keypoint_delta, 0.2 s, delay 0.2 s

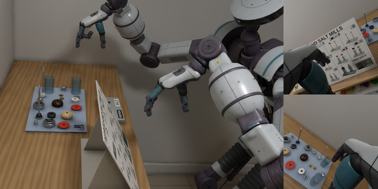R -181 536 1670, 1 100 -2, -96 0 -27, 71, tips 22 -7 153, 22 116 155, 8 55 93. L 165 558 1125, 0 100 0, 95 0 31, 119, tips 22 14 152, 30 -130 154, 6 -130 154. Base. Camera 809, 6 42 91, 99 -13 0

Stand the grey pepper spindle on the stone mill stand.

R452526424482499468517497494t500517500i500492499m500500500 L500500500 B500500500
